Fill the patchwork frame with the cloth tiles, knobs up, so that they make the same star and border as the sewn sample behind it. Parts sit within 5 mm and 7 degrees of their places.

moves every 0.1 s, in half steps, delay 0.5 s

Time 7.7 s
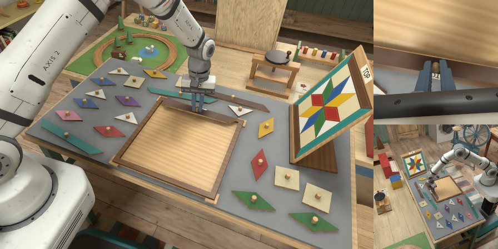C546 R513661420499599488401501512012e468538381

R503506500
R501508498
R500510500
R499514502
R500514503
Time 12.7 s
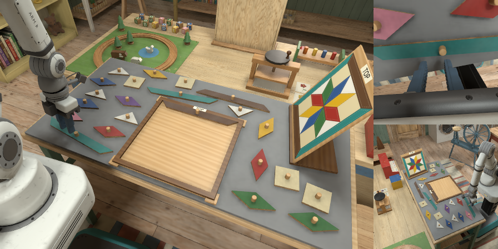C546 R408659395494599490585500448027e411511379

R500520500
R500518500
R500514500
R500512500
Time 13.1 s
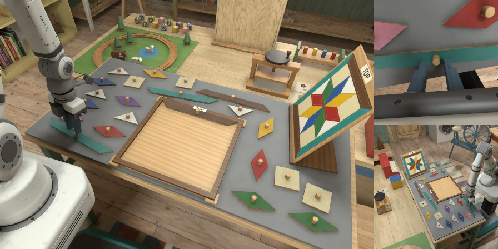C546 R411662396494599490585500447027e413514382

hold
hold
hold
R498502499500500500473
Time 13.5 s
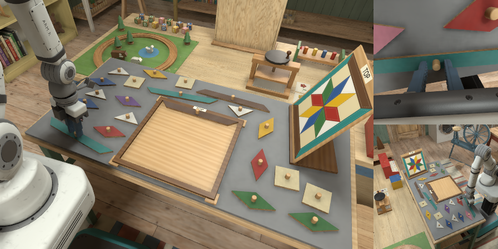C546 R411665396494599490585500447027e413516385

hold
hold
hold
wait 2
R501494498
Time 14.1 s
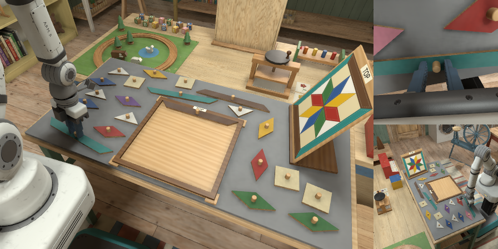C546 R410665396494599490585500447027e413517386

R501476498
R513452500500492500500
R533434504503478500500
R563440508504458498500
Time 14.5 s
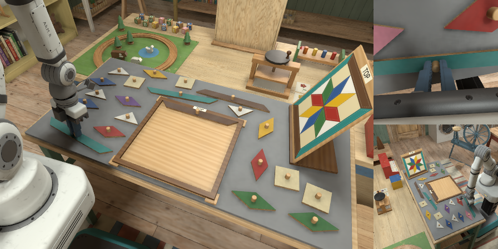C546 R410665396494599490585500447012e413517386

R588464509504436498500
R598488512504420498500
R597500514507414498500
R591504512507414498500
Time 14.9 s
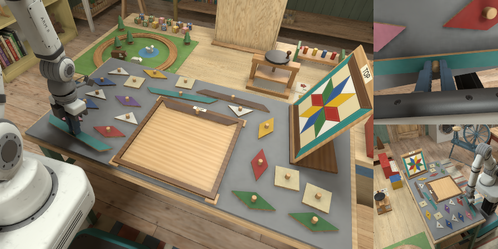C546 R412659396494599490587500450012e414510377

R586504511507414501500
R587504514506414502500
R588502512506414502500
R591504512506416502500
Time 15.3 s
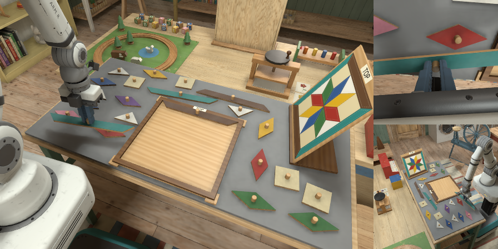C546 R429651398499600492600501494012e423507371

R595506513506418502500
R589518510505428504500
R573534508503444503500
R545544505502464501500
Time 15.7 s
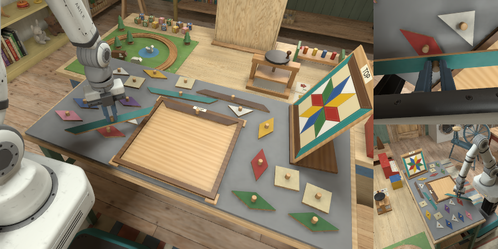C546 R449652401501600497582500558012e432509370

R520542504
R504528501
R498514499
hold
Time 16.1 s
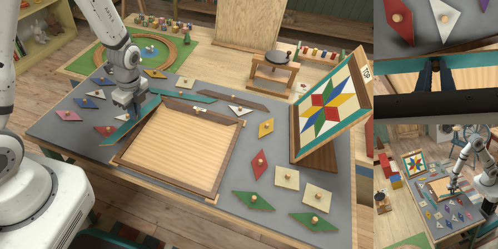C546 R465654403499600501548500588012e444513370

hold
R500502500
hold
R502506501500502500500
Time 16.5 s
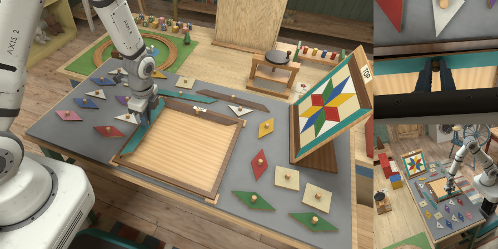C546 R470660403499600501538500592012e448518374

R502510501500504500500
R503510500
R504508498500502497500
R504506498496500492500
R500508500493500484500
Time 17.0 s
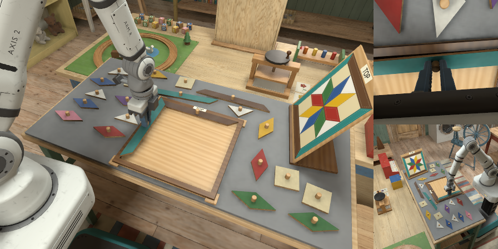C546 R470661403499600501538499592012e448518374

R496510502491500482500
R493512505494500485500
R497508503498500490500
R499504502
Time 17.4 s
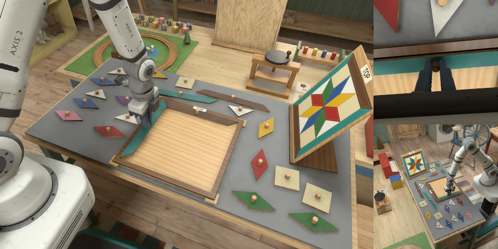C546 R470662403501600500540499592012e449519375

hold
hold
R500502500500500500515
R500500500
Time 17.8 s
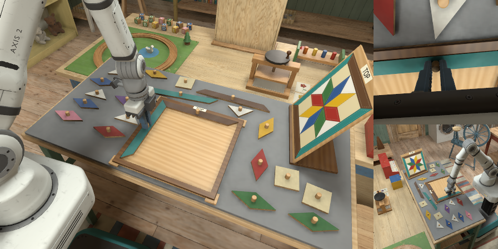C546 R470664404512599496540499592012e445520379

R500498500
R500494500
R500480500500502500500
R505466507500508500500
R524462537502532501500
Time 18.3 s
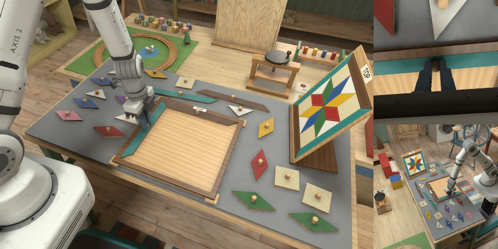C546 R470664404512599496540499592015e445520379

R544470569503556505500
R556484589505576507500
R558496591505584507500
R556502587506590505500
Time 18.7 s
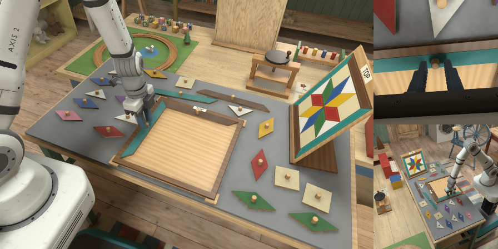C546 R470659404512599495542499591027e443517376

R556504587507590503500
R556502587509588502500
R556502587507584501500
R553506581507572501500
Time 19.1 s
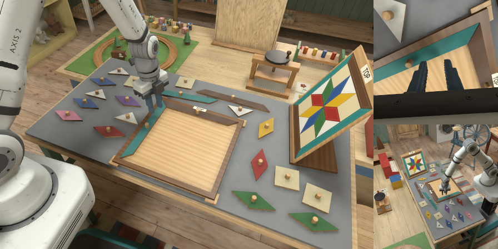C546 R480655420506600494579499561027e447521380

R546510571506556499500
R532514546504536498500
R515518525503522500500
R505514509
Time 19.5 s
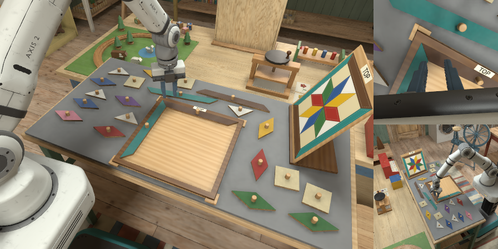C546 R491655438501600497600499504027e454531386

hold
hold
hold
hold
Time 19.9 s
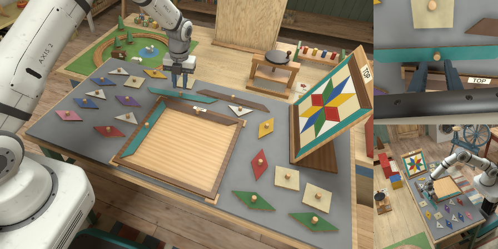C546 R498658448500600500596500473027e457539391

R500516497500502500497
R501528496
R501534496
R501528498500500500497
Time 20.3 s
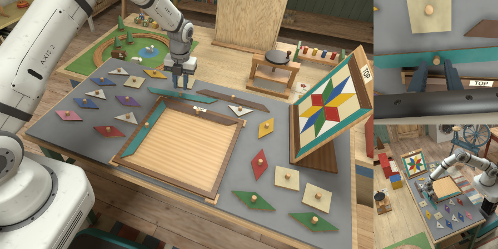C546 R498658449500600500596500473027e458540391

R500522500
R500516500501500498497
R500510500
R500506500500500500497
R500504500
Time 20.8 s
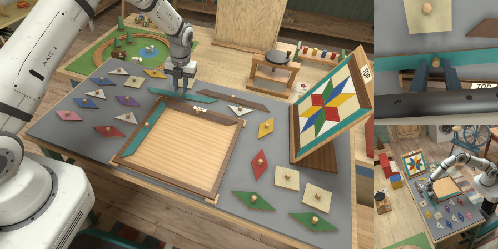C546 R498663448500600500596500472021e459543392

R500504500500500500497
hold
R500502500500500500497
hold
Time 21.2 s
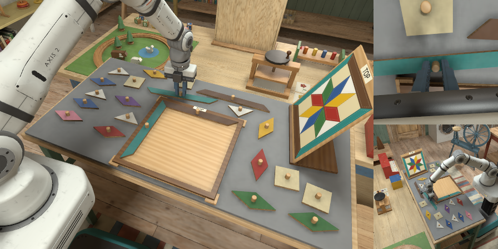C546 R498665448501600501596500472015e459544393

R500490500500500500494
R500472500500500500494
R506448487500506500494
R516430461501516498500
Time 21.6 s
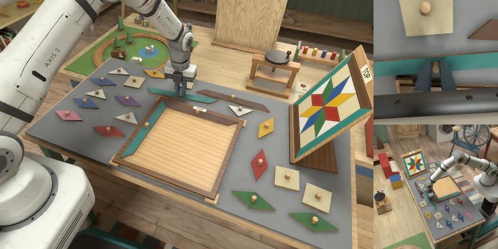C546 R499665448500600500596500472013e459544393

R532438428503534500500
R546464398504556498500
R554490382504574498500
R556500380504584495500
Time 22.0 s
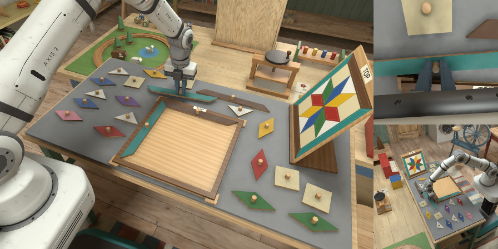C546 R499658447501600500595500470012e458540391

R553500383505588494500
R551502387503590493500
R551502387501590493500
R552502388501590493500
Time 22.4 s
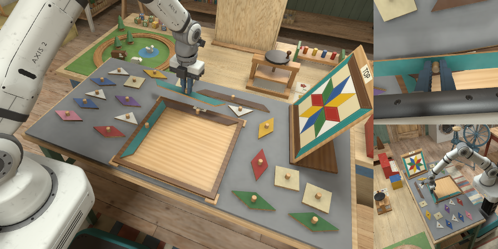C546 R509651426503600503575500434012e461529379

R552502385501586493500
R554504382498580493500
R548516393497566495500
R538536418498548496500
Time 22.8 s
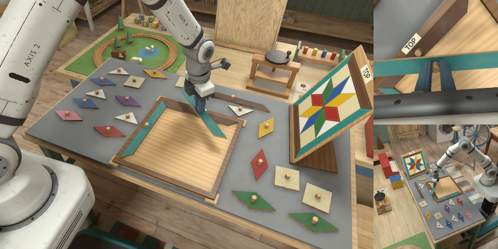C546 R518651406509600503529500404012e465524367

R522546451500528497500
R509544479498512499500
R502530494
R500516500
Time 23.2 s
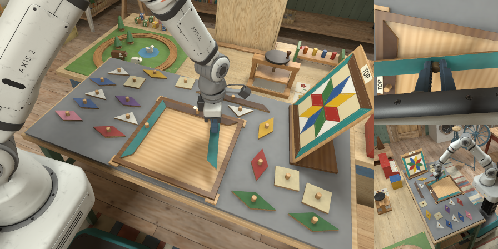C546 R528652383513599497474500403012e470523357

hold
hold
R499506502501502498500
R499510502501504498500
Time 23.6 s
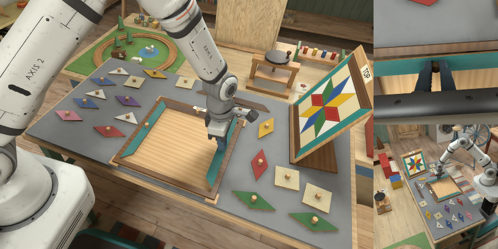C546 R531660376513599494462500407012e476527356

R496510502
R496506502500502503500
R497508500502500510500
R501510498507500516500
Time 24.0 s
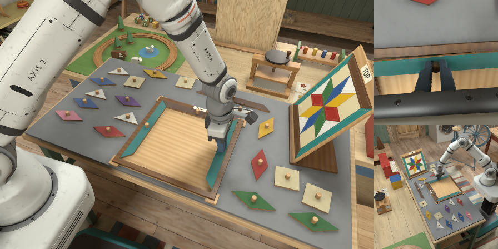C546 R531661376514599495462500408012e476528356

R504512498509500518500
R506510499507500516500
hold
hold
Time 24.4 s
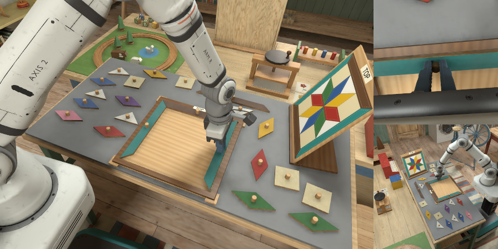C546 R531662376510599496461500408012e477529356

hold
R500500500500500500515
hold
R501498498
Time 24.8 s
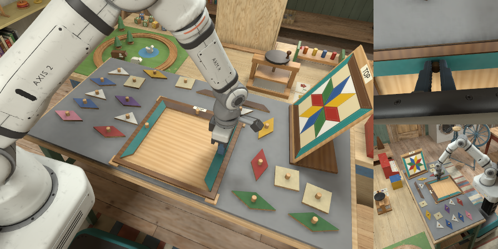C546 R532664376501600500461500408012e481532354

R500494500
R500480500
R501468508500494500500
R510462539500476500500
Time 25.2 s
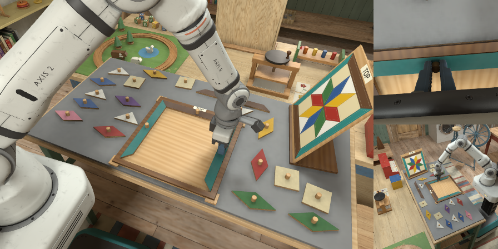C546 R532664376501600500461500408025e481532354

R521466576500456500500
R530480606500436500500
R534494617500422500500
R532502616500416500500
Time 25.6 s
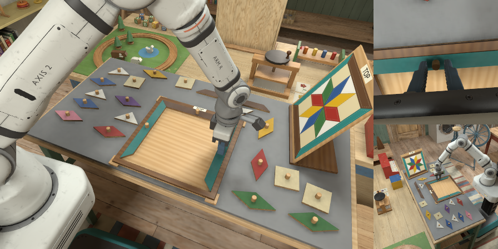C546 R532660377501600500462500408027e479529354

R530504612500414500500
R529502611500412500500
R529502611500412500500
R532502613503416500500
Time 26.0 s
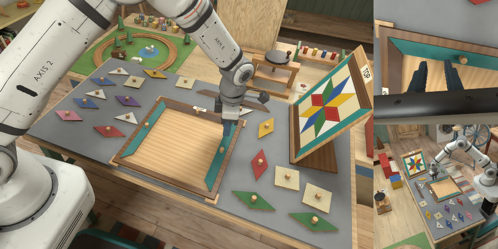C546 R538655398501600500509500400027e478533362

R530504612503422500500
R528506599501436498500
R521510582500454500500
R514514553500472500500
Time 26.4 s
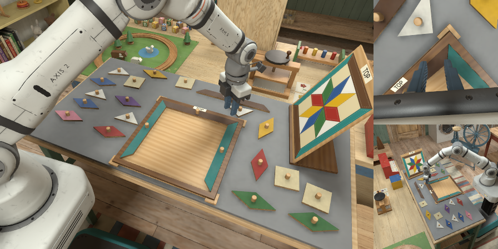C546 R543654418501600499559499419027e480545374

R510518526501484498500
R505512509
R500506503
hold
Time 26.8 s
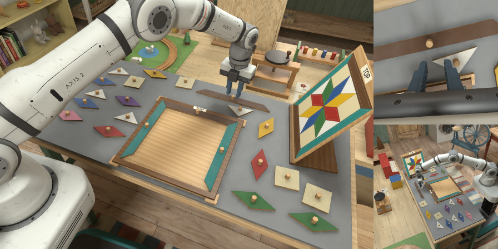C546 R549656440500600499590500456027e482563384

hold
hold
R501516498500500500497
R501528498
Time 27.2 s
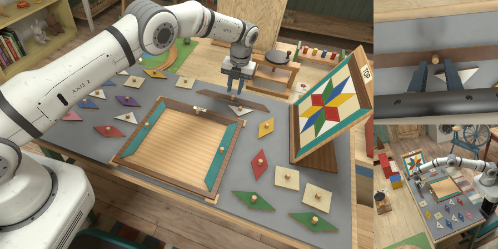C546 R549658442501600500592499460027e482568385

R498534499
R500526500
R498522499
R500516500500500500497
R500510500
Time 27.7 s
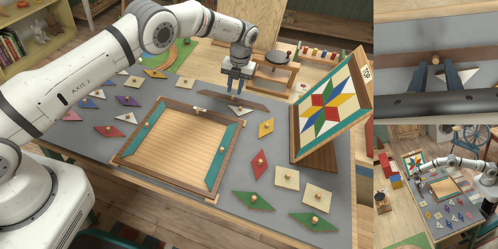C546 R549659442501600500592499460027e483570386

R500506500500500500497
R500504500
R500502500500500500497
hold
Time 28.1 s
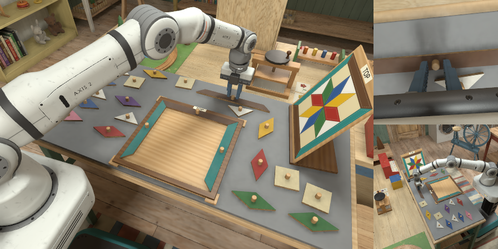C546 R549664442501600500592499460021e483572386

R500502500500500500497
hold
R500502500500500500493
R500502500500500500493
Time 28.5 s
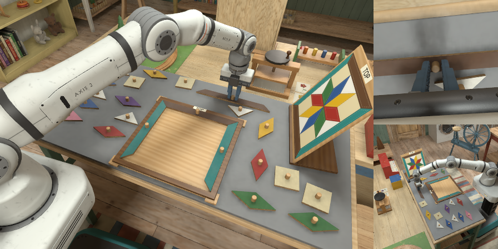C546 R549665442501600500592499460015e483573386

R500494500500500500494
R500476500
R493454492
R480432474
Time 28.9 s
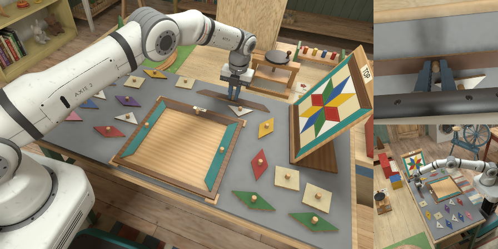C546 R549665442501600500592499460013e483573386

R460434447499500502500
R442458419497500503500
R426486401495500503500
R421498395495498503500
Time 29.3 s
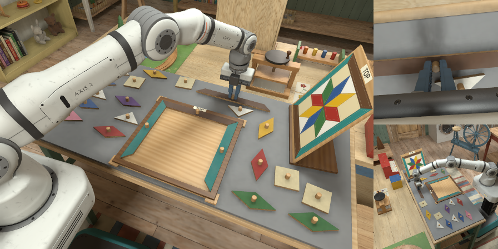C546 R549662442501600500592499460012e483569386

R419500393495498503500
R419502393493498502500
R419502393493500502500
R421502395492500504500
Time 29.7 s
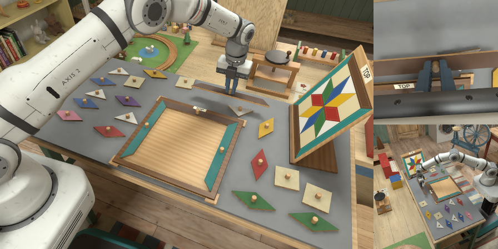C546 R538651427500600499592499460012e477546378

R422502393493500505500
R422504393493498505500
R421502395493498502500
R419502396493498502500
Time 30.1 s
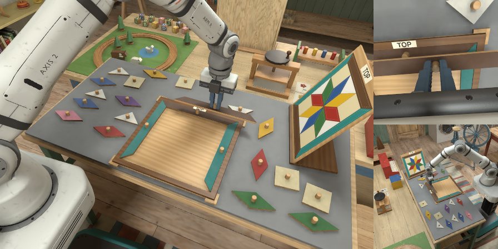C546 R522651406499600495592499461012e470529369

R421502397495500503500
R424506397495500503500
R434516410
R449534433496498502500
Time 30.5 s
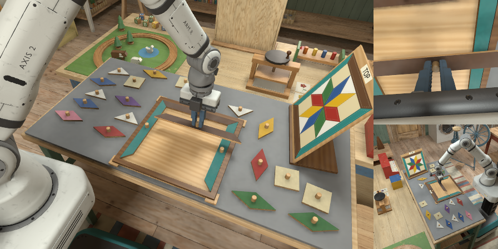C546 R508651387497600492592500462012e464519360

R469544459
R487544481
R497530495
R500516500
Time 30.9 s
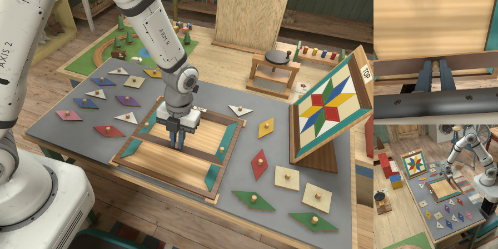C546 R491653365496599488593500462012e459512351

hold
hold
hold
R500506500500504500500
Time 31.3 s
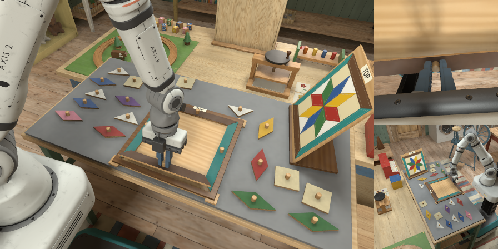C546 R487660359495599487593500463012e464515352

R500510500
R503510503498504499500
R503506505501502498500
R502506504509500495500
R498510499516500493500
